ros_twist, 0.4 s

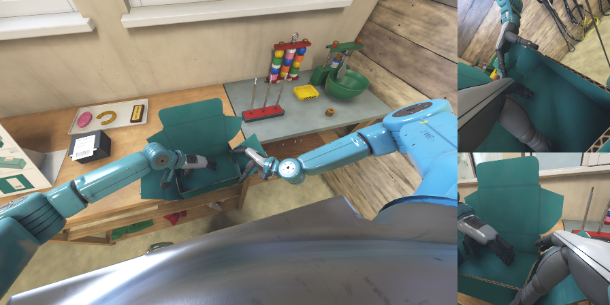R 376 -123 62, 12 68 -72, 99 -6 11, 96, tips 15 -22 119, 24 111 122, -1 114 123. L 411 20 15, 12 -1 -99, -5 100 -1, 96, tips 16 10 122, 21 -106 124, 4 -108 125. Base. Head -15 57. Camera 102 -19 609, 52 -14 -84, -27 -96 0

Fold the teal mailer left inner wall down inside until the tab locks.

right_twist: {linear: {x: -0.005, y: -0.001, z: -0.004}, angular: {x: 0.00, y: 0.00, z: 0.00}}
right_gripper: {position: 0.096}
right_thumb: {thumb_x: 0.000, thumb_y: 0.000, thumb_z: 0.000}
right_index: {index_x: 0.000, index_y: 0.000, index_z: 0.000}
right_middle: {middle_x: 0.000, middle_y: 0.000, middle_z: 0.000}
left_twist: {linear: {x: 0.000, y: 0.000, z: 0.000}, angular: {x: 0.00, y: 0.00, z: 0.00}}
left_gripper: {position: 0.087}
left_thumb: {thumb_x: 0.000, thumb_y: 0.000, thumb_z: 0.000}
left_index: {index_x: 0.000, index_y: 0.000, index_z: 0.000}
left_middle: {middle_x: 0.000, middle_y: 0.009, middle_z: 0.000}
cmd_vel: {linear: {x: 0.000, y: 0.000}, angular: {z: 0.000}}
head: {pan: 0.00, tilt: 0.00}
